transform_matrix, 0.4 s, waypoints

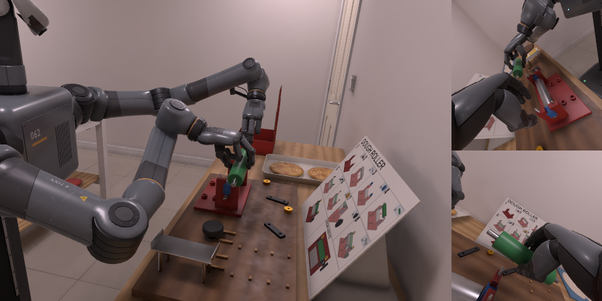R 587 69 191, 47 0 -88, 86 -25 45, 32, tips 17 22 124, 26 70 125, 6 70 124, -14 43 57. L 621 287 196, 0 -11 -99, 12 99 -11, 35, tips 17 -21 124, 26 -72 125, 6 -72 125, -13 -41 62. Camera 522 -720 509, 3 94 -33, 100 0 7
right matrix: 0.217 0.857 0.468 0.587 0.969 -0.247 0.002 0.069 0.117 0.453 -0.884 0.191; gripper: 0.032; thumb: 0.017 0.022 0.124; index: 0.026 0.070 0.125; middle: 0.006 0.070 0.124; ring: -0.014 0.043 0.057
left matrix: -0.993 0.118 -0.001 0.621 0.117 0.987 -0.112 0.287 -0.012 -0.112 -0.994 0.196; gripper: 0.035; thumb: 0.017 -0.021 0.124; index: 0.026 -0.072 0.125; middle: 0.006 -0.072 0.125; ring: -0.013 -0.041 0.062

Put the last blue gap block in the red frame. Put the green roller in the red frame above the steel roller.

right matrix: 0.231 0.872 0.433 0.577 0.972 -0.223 -0.069 0.174 0.036 0.437 -0.899 0.188; gripper: 0.017; thumb: 0.024 0.074 0.097; index: 0.023 0.040 0.113; middle: 0.006 0.044 0.112; ring: -0.013 0.043 0.057
left matrix: -0.986 -0.153 0.065 0.667 -0.166 0.920 -0.355 0.313 -0.006 -0.361 -0.932 0.225; gripper: 0.034; ring: -0.013 -0.040 0.066
